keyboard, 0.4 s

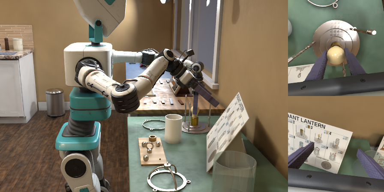R 284 357 1244, 77 64 1, 1 0 -100, 128. L 305 573 1734, 0 100 0, 18 0 98, 50. Base. Camera 682, 0 27 96, 100 -1 0

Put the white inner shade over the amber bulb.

R> a1 f2 w4 q1 L> r4 z9
